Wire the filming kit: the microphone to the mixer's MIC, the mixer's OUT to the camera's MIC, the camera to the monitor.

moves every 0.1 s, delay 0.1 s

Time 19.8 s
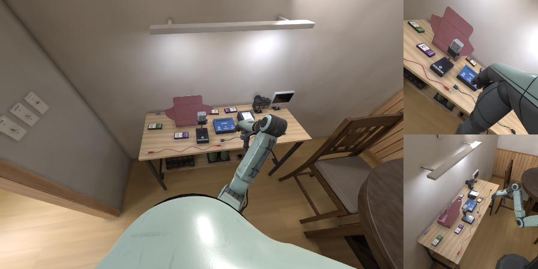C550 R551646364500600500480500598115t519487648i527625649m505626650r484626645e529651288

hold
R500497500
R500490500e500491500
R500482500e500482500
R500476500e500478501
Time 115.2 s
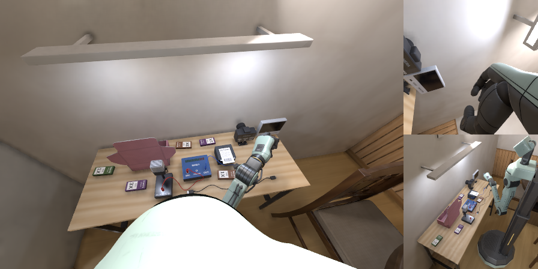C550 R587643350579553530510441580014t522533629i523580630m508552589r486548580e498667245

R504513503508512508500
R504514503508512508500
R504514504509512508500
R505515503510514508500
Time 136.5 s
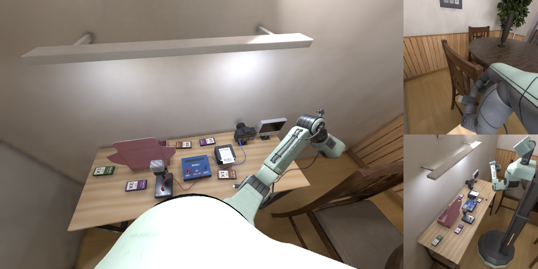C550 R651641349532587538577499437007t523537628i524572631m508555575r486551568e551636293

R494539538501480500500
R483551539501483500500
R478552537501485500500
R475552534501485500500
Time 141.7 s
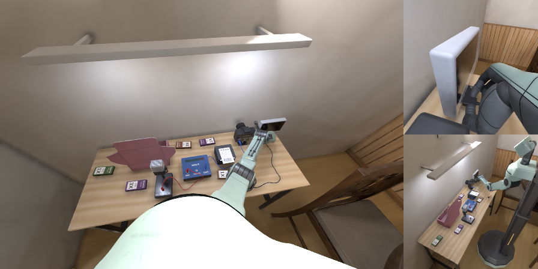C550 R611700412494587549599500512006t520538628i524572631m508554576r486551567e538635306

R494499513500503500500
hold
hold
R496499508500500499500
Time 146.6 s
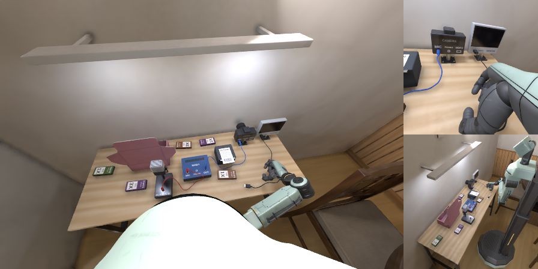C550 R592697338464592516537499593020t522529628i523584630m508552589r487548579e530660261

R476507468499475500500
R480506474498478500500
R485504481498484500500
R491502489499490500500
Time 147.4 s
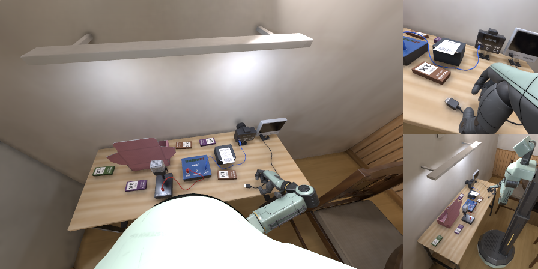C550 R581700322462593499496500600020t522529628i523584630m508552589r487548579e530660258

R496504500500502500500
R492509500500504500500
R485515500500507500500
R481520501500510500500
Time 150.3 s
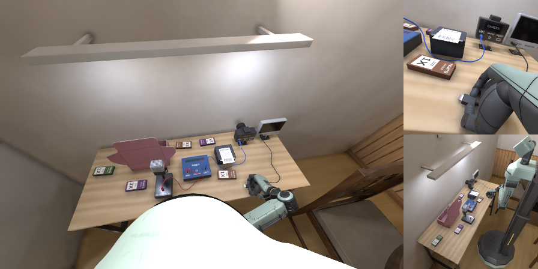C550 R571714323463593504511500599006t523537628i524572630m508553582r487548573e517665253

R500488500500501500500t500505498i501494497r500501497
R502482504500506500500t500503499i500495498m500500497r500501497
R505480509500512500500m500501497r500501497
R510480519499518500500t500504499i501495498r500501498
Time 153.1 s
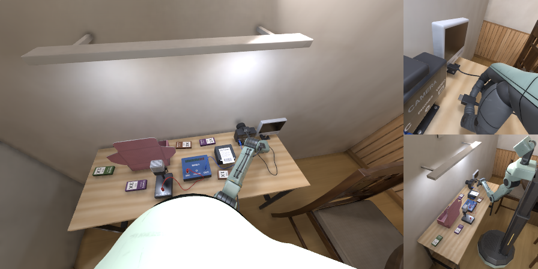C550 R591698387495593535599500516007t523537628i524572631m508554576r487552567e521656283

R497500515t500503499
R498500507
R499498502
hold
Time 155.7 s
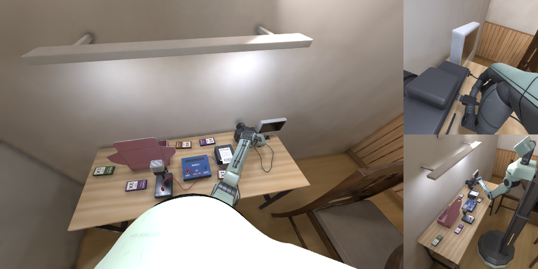C550 R589698397495593535599500515006t522538628i525573631m508554576r487552568e522651292

R496500510500503500500
R495500512501503500500t506524487i505474482
R494500513500503500500
R494500512500503500500
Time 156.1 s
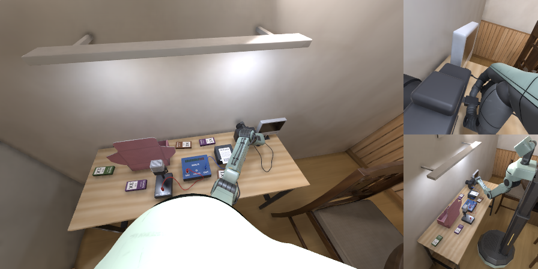C550 R588698400497593536600500510005t519539628i524573631m508554576r487552567e522650295

hold
hold
hold
R498500503t504513494i502485492
R499501500t500499500i500499500
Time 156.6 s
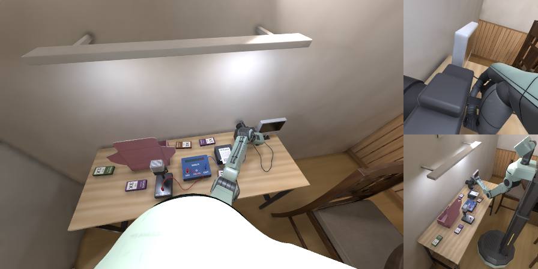C550 R588698401498593536600499508005t519539628i524573631m508554576r487552567e522649297

R499501499i501500500
R500501499499500500500i500501500
Rt500499500i500501500
R500501499t500498500
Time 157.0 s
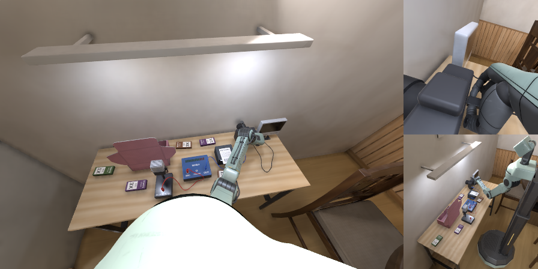C550 R589698400498593536600499508007t518538628i524575632m508554576r487552567e522649296

R501501496500499500500t501495500i500504499
R502501493500498500500i500505499
R502501490500498500500t501498500m500499502r500499502
R502502490500498500500t502501500m500499507r500498506
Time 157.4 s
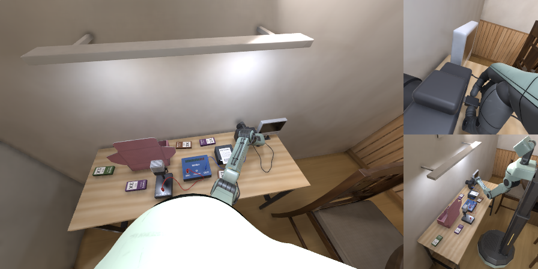C550 R589698398497593535600499509014t519533628i524578631m508554576r487552567e522650294

R502502490500498500500i499500500m500498509r500497508
R502502490500497500500t502501501m500499509r500498508
R501502491i500499500m500500507r500499506
R501502492500498500500r500500504
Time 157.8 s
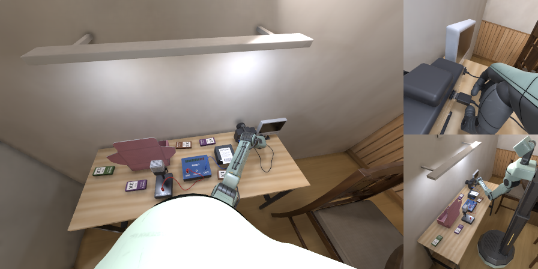C550 R590699394496593535599499513013t521534628i523580631m508552585r487549575e522653290

Rt501500500
hold
Rm500500501r500500501
hold
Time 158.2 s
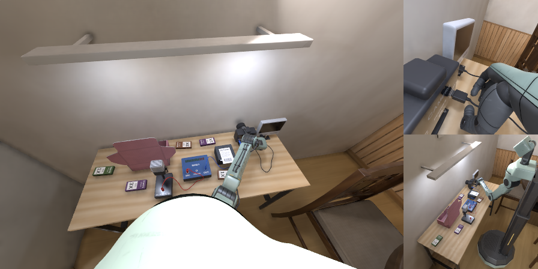C550 R590699392495593535599499515012t522534629i524579631m508552589r487549579e521654288

Rt500501500i500498500
R499499501t500504500i500495500
R498498503i500495500
Rt500504500i500495500
Ri501495500
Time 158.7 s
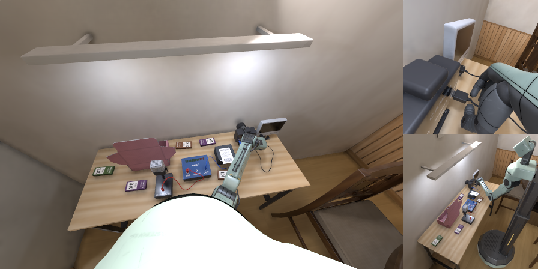C550 R590699392495593535599499515007t522537629i524575631m508552590r487548580e521654288

Ri501495500
Rt500502500i501495500
Rt500502500i501495500
Rt500499500i500494500
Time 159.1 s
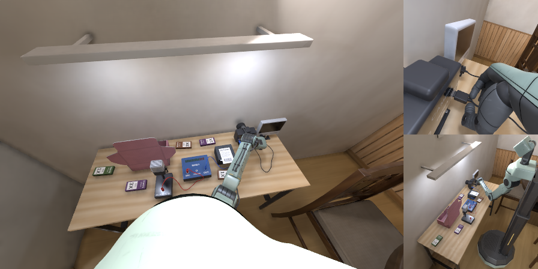C550 R590699392495593535599499515002t522539629i525570631m508552590r487548580e521653289

Ri500494499
Rt500505498i500495497m500500499r500500499
Rt501515494i502489493m500500497r500500497
R498500501t503522489i504483488m500500496r500500496
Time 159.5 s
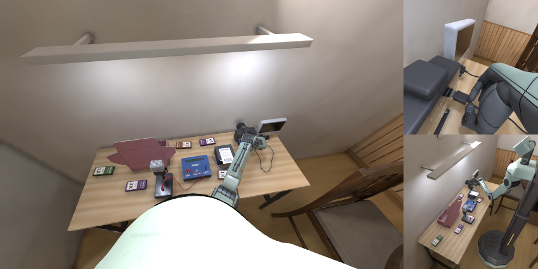C550 R590699392495593535599499515000t522540629i525565631m508552589r487549580e521654289

Ri504483489m500500496
Rt503519489i504482488m500500496r500500497
Rm500500496r500500497
Ri504482488m500500496r500500497
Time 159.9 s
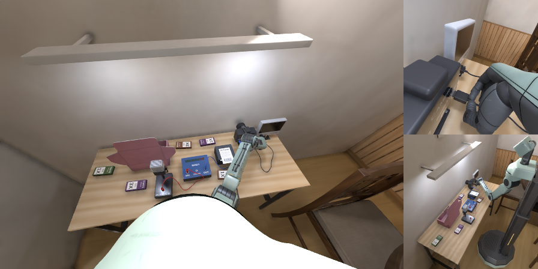C550 R589699392495593535599499514000t522545627i525563629m508552584r487549575e521654289

Rm500500496r500501497
Rt504521488i505479487m500500496r500501497
R498500504t504523486i505478485m500500496r500501497
R498500508m500501497r500501497
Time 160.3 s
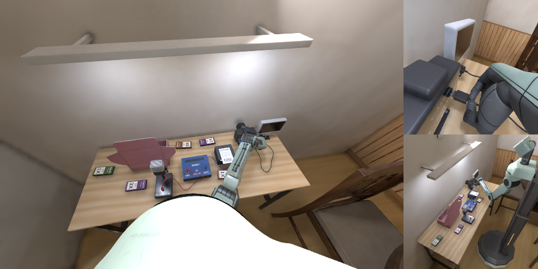C550 R589699392495593535599499514000t522545627i525563629m508552579r487549571e521654289

R496499511500501500500t504524486i505477484
R495499514500503500500m500502499r500501498
R493499516500504500500r500501499
R493498515500505500500
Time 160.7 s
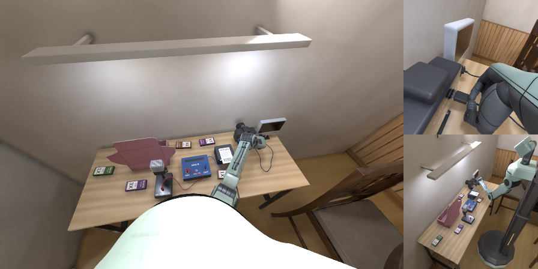C550 R589699395496593535599500511000t521546627i525564630m508553576r487551568e521652292

hold
R494498515
hold
hold
R496499507t504519488i504480486m500499501r500500501
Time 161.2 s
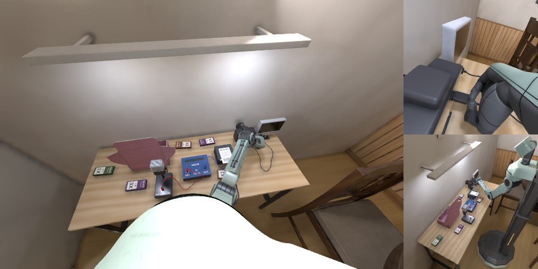C550 R589699395498594535600500506000t521547627i525564630m508554576r487551568e521652293

R498500500t503504497i501497495m500499506r500499505
R497500499t501485501i498517500m500500507r500500508
Rt501478503i497524501m500498510r500498510
R499499499t501476503i497524501m500499508
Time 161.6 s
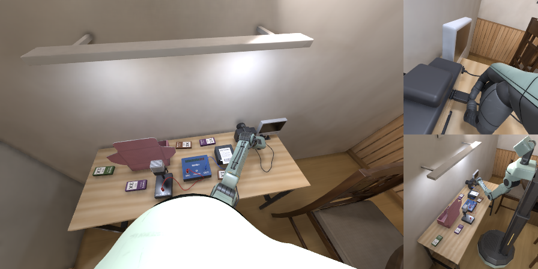C550 R589699393497593536600500507000t522545627i525569629m508553581r487550572e521653290

R502500498t500485502i498512500m500499506r500498504
R503501499t500496499i500503500
R501500499i500498500
R500494496
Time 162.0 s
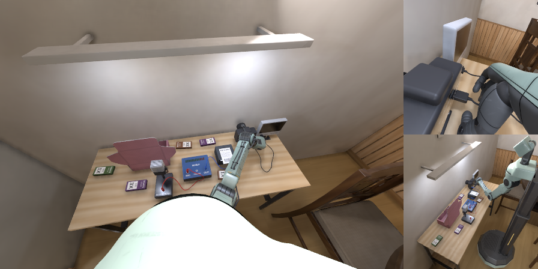C550 R589699393498593536600500507030t522522630i522591630m508552589r487548579e521653290

R500489493
R500485487
R501482482
R503477474
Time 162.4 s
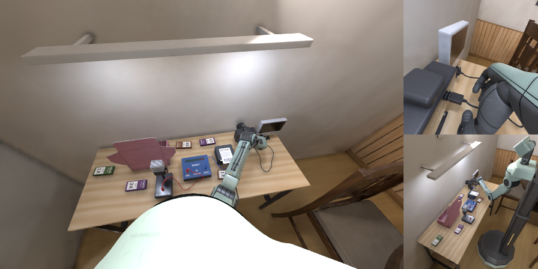C550 R590695390498593536600500507028t522523629i522589630m508552589r487548580e521654288

R504473468
R504465471
R503458479
R502457486
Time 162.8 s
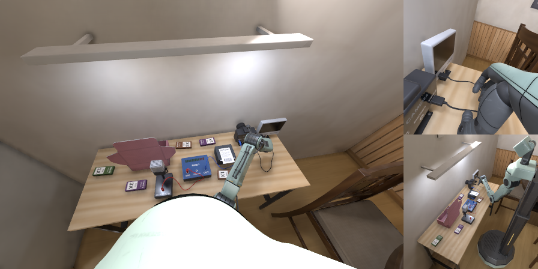C550 R591683378498593536600500507028t522523629i522589630m508552589r487548580e520657281

R502461490
R502470493
R502481495
R501491497
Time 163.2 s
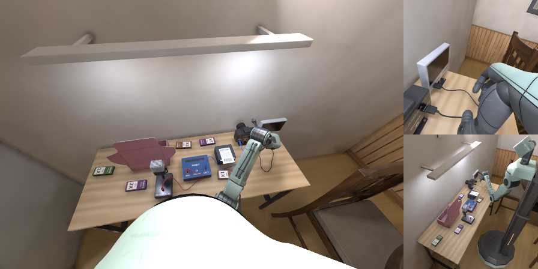C550 R592666373498593536600500507028t522523629i522589630m508552589r487548580e522656283

hold
hold
hold
hold
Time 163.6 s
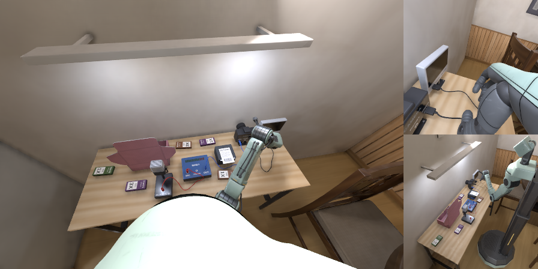C550 R592664372498593535600500507028t522523629i522589630m508552589r487548580e523656283

hold
hold
hold
hold
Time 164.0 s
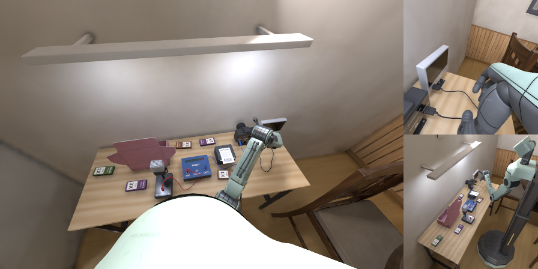C550 R592664372498593535600500507028t522523629i522589630m508552589r487548580e523656283

hold
hold
hold
hold
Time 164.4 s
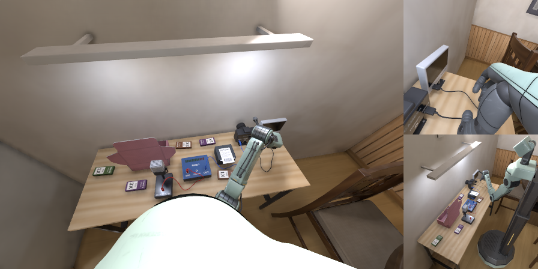C550 R592664372498593535600500507028t522523629i522589630m508552589r487548580e523656283

done
